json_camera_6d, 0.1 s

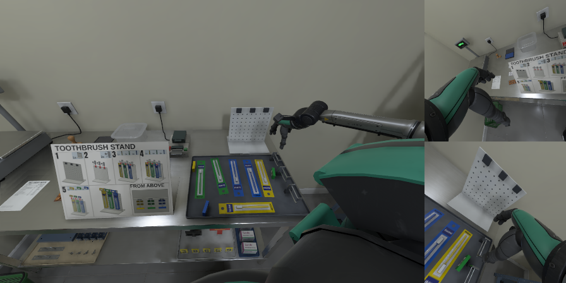R 299 -12 665, -1 75 66, -7 -66 75, 84, tips 15 -3 125, 24 97 126, 6 97 125, -10 40 66, -21 39 59. L -487 -6 191, -1 78 63, 52 54 -66, 96, tips 15 12 123, 21 -106 124, 4 -106 125, -13 -107 122, -28 -104 102. Base. Head -31 39. Camera 602, 0 -78 -63
{"right": {"position": [0.299, -0.012, 0.665], "rotation": [-0.997, 0.043, -0.058, -0.072, -0.657, 0.751], "gripper": 0.084, "thumb": [0.015, -0.003, 0.125], "index": [0.024, 0.097, 0.126], "middle": [0.006, 0.097, 0.125], "ring": [-0.010, 0.040, 0.066], "little": [-0.021, 0.039, 0.059]}, "left": {"position": [-0.487, -0.006, 0.191], "rotation": [0.853, -0.325, 0.409, 0.523, 0.539, -0.661], "gripper": 0.096, "thumb": [0.015, 0.012, 0.123], "index": [0.021, -0.106, 0.124], "middle": [0.004, -0.106, 0.125], "ring": [-0.013, -0.107, 0.122], "little": [-0.028, -0.104, 0.102]}, "base": [0.000, 0.000, 0.000], "head": [-0.548, 0.680]}

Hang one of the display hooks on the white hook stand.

{"right": {"position": [0.332, 0.013, 0.692], "rotation": [-0.999, 0.022, -0.031, -0.038, -0.657, 0.753], "gripper": 0.084, "thumb": [0.015, -0.003, 0.125], "index": [0.024, 0.096, 0.126], "middle": [0.006, 0.097, 0.125], "ring": [-0.010, 0.040, 0.066], "little": [-0.021, 0.039, 0.060]}, "left": {"position": [-0.488, -0.007, 0.192], "rotation": [0.853, -0.325, 0.410, 0.523, 0.539, -0.661], "gripper": 0.096, "thumb": [0.015, 0.012, 0.123], "index": [0.021, -0.106, 0.124], "middle": [0.004, -0.106, 0.125], "ring": [-0.013, -0.107, 0.122], "little": [-0.028, -0.104, 0.102]}, "base": [0.000, 0.000, 0.000], "head": [-0.548, 0.680]}
